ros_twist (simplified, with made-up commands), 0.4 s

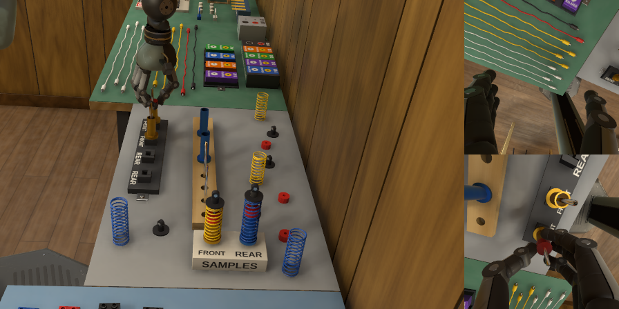R 401 -44 909, -5 0 -100, -99 -10 5, 18, tips 0 -15 143, 23 8 143, 0 21 147, -23 9 143. L 445 276 1079, 0 0 -100, 0 -100 0, 126, tips 0 76 145, 23 -74 147, 0 -74 147, -23 -74 147. Base. Camera 153 -1054 1451, 35 76 -55, 93 -37 8

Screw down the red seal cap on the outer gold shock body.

right_twist: {linear: {x: -0.002, y: -0.004, z: 0.000}, angular: {x: 0.00, y: 0.00, z: -2.17}}
right_gripper: {position: 0.003}
right_thumb: {thumb_x: 0.000, thumb_y: 0.000, thumb_z: 0.000}
right_index: {index_x: 0.000, index_y: 0.000, index_z: 0.000}
right_middle: {middle_x: 0.000, middle_y: -0.002, middle_z: -0.002}
right_ring: {ring_x: 0.000, ring_y: 0.000, ring_z: 0.000}
left_twist: {linear: {x: 0.000, y: 0.000, z: 0.000}, angular: {x: 0.00, y: 0.00, z: 0.00}}
left_gripper: {position: 0.126}
left_thumb: {thumb_x: 0.000, thumb_y: 0.000, thumb_z: 0.000}
left_index: {index_x: 0.000, index_y: 0.000, index_z: 0.000}
left_middle: {middle_x: 0.000, middle_y: 0.000, middle_z: 0.000}
left_ring: {ring_x: 0.000, ring_y: 0.000, ring_z: 0.000}
cmd_vel: {linear: {x: 0.000, y: 0.000}, angular: {z: 0.000}}
